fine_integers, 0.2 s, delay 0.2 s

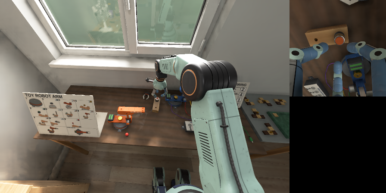R 565 145 119, -1 -1 -100, 69 -73 0, 40, tips 0 -28 147, 24 14 146, -24 14 146. Base. Camera 53 216 724, 62 4 -78, 6 -100 0
56483,14522,11944,29140,11579,-274,4024,0,-2847,14666,2418,1406,14634,-2413,1407,14621,0,0,0

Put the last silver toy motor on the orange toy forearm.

56678,14738,10706,29229,11487,-72,4079,0,-2870,14673,2440,1428,14643,-2437,1432,14630,5,-14,1
